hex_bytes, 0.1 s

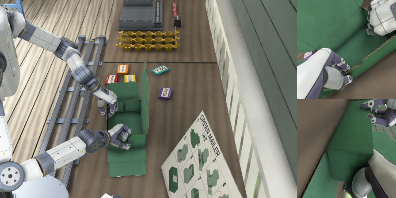R -88 1109 1199, 78 62 5, 2 -10 99, 0, tips 12 35 107, 20 48 106, 7 45 62, -11 43 56, -22 42 51. L -196 1078 1350, -8 100 0, -100 -8 1, 0, tips 15 -38 124, 21 -52 125, 4 -52 124, -12 -50 121, -28 -50 110. Base. Camera 1135, -1 59 81, 100 1 0

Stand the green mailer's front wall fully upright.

800800800800800800FFF8008008008008008008008008008008008008008008008018077F9800800800F917FF8207FD8017DD8028067E48017F97DD8017FF7E0800800800800
